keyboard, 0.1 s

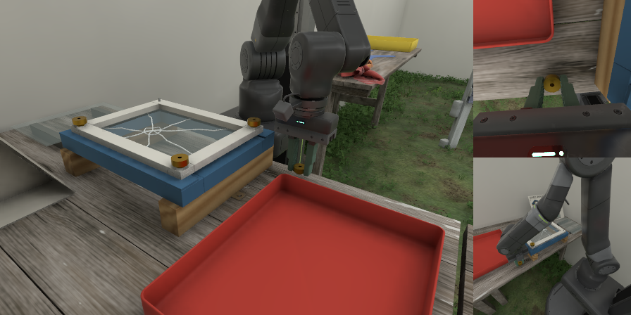R 135 305 545, 0 100 0, -81 0 59, 25. Base. Camera 336, 0 46 89, 100 -1 0

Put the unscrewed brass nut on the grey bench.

> f6 w1 x25
